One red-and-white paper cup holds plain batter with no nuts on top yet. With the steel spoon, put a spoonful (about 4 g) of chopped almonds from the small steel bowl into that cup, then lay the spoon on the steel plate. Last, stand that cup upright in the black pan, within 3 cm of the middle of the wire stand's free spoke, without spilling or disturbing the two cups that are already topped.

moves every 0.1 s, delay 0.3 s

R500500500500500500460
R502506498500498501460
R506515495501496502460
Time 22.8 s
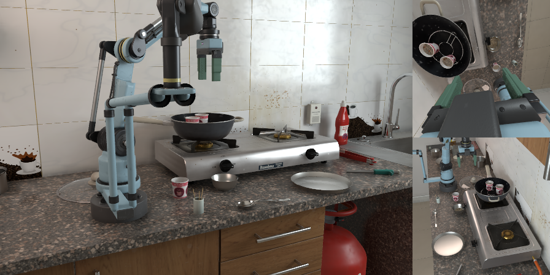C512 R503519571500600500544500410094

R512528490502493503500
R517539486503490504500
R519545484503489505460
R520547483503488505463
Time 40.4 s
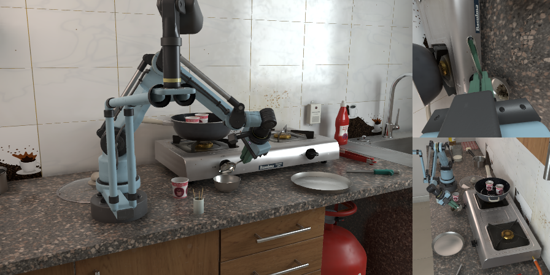C512 R533585558479573566546567441007

R500515504509495501500
R499521505512494501500
R499521503510495502500
R498517502506497501500
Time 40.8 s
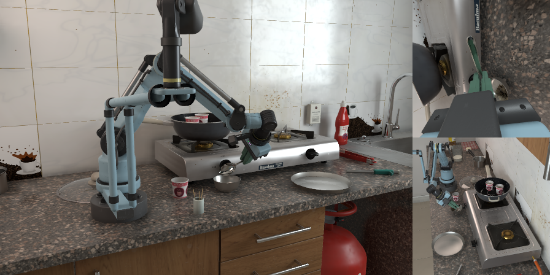C512 R533587558478571567547568444007

R499512500
R498508498500500502500
R498506495499500504500
R497504492499500505500
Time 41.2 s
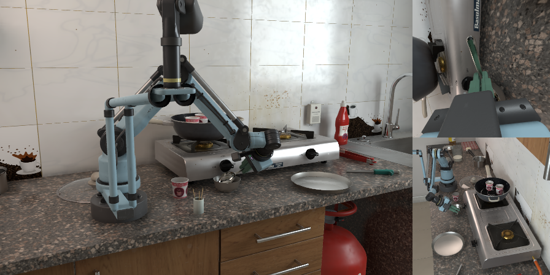C512 R533594560473561574548575455007

R498503490499500505500
R499502490499499504500
R500501491
R501500491500497500500
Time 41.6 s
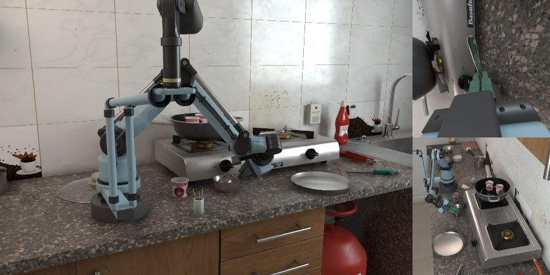C512 R532597557469561573544577455007

R503499492501496498500
R504498494501495497500
R504497496501495496500
R503497497500495496500
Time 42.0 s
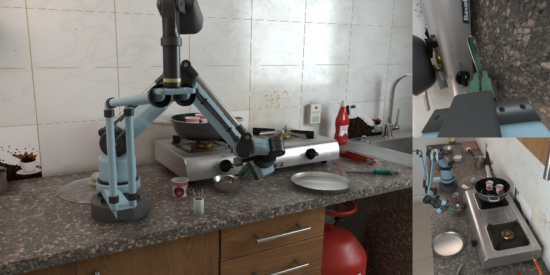C512 R532597554466560572544578456007

R502498497498496497500
R501499498497498498500
hold
R500500500500500499500
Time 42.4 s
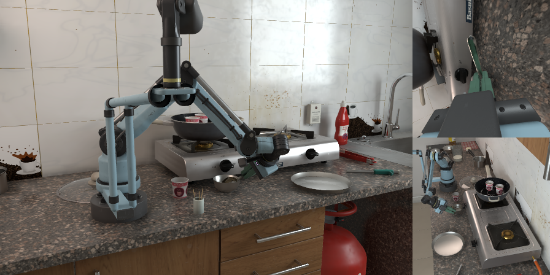C512 R533596552464562570551576459007

hold
hold
hold
hold
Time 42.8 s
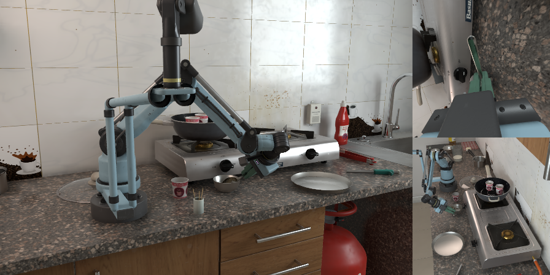C512 R534596551465564569553574458007

hold
R500500500499500500500
R500500500496500500500
R500500499493501499500
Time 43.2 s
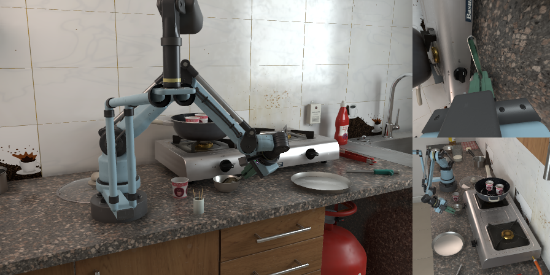C512 R534596551465564569553574458007

R500501499491502499500
R501502499490503499500
R501501499490503499500
R500501498490504498500
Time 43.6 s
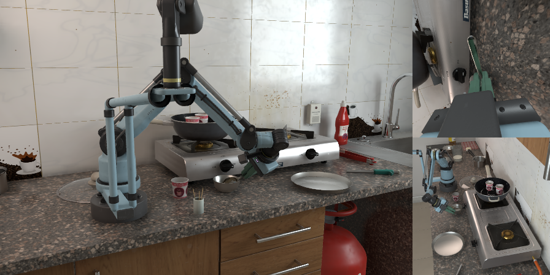C512 R533596551466568565553571453007

R500501498491504498500
R500501498491504498500
R501501498490504498500
R501501498490504498500
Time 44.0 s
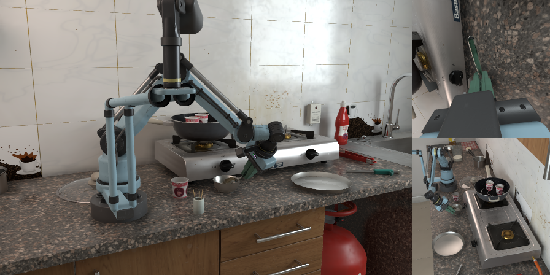C512 R534597551471577556552562441007

R500501498491504498500
R500500498491504497500
R500500498491504497500
R501500498491504497500
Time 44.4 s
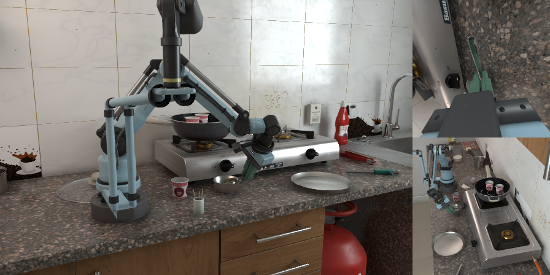C512 R534597550476585547550552431007

R500501499491504498500
R500501499490504498500
R500500499490504497500
R501500498490504497500
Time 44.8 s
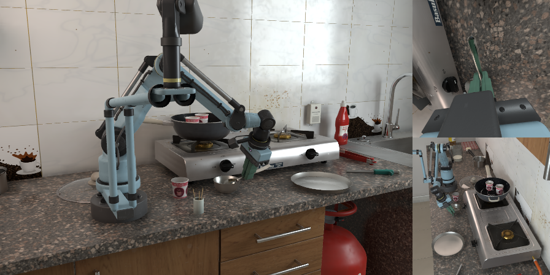C512 R534597549482591537547541422007

R501500498491504497500
R500500498491504497500
R500500498491503497500
R501500499491503497500
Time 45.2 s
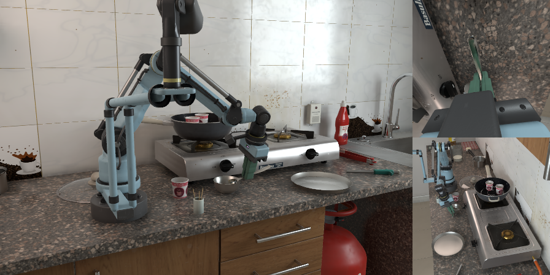C512 R534597548487596524544528414007

R501500499491504497500
R500500499491504496500
R500499498491504496500
R500499498491504496500
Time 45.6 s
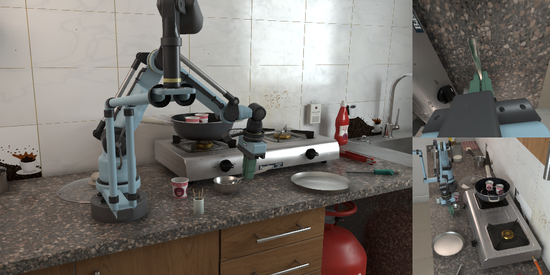C512 R535597548492599513541515410007

R501499499491504496500
R501500499491504496500
R501500499491504496500
R500500499491504496500
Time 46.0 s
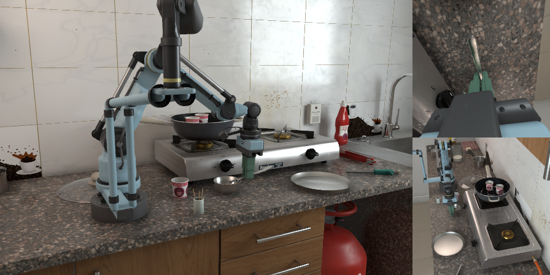C512 R535597547499600499535499406007

R500500499490504498500
R501501499489504500500
R502502499489503502500
R501503499490503504500
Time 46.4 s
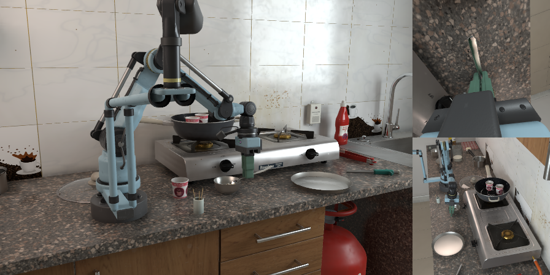C512 R535597547504599487530487405007

R501502499491502505500
R500502499493502505500
R500501499495501506500
R500502500497500507500
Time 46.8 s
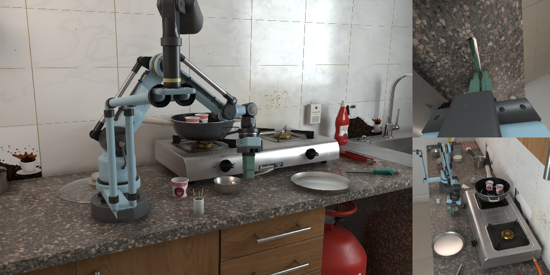C512 R535598547499596473526474407007

R501501500499499508500
R500501501501499508500
R500499502503499509500
R500497503504499509500
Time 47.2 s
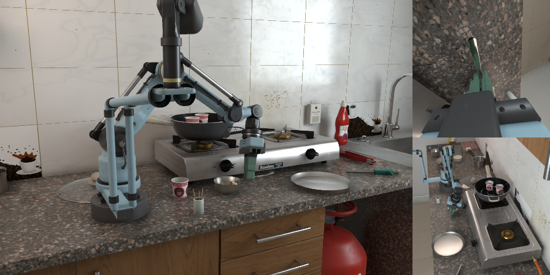C512 R535599546491594466528470409007

R499494504505499508500
R498491506505499507500
R498489505506500506500
R499488504506500505500
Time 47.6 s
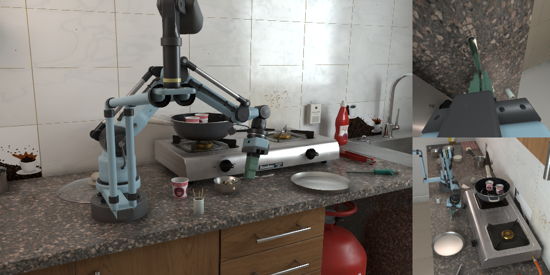C512 R535598547480593470532478408007

R499491502504500503500
hold
hold
hold
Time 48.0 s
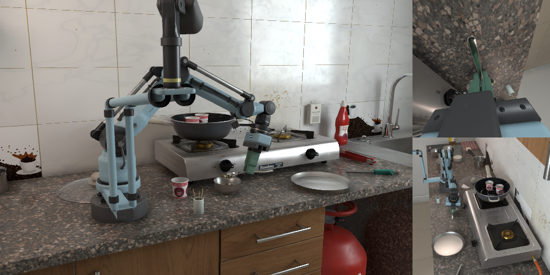C512 R535594549472593477534488407007

hold
hold
R497496498500502500500
R493491496500504501500
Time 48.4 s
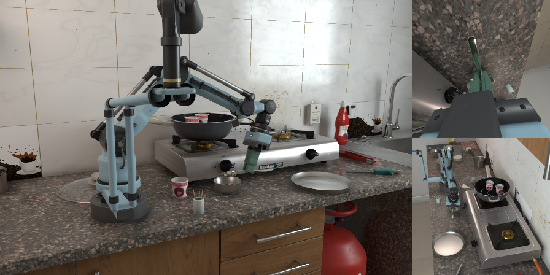C512 R535593549472593478534488407007

R486486492500508501500
R480484489501511500500
R473485485501515500500
R468488481501519501500
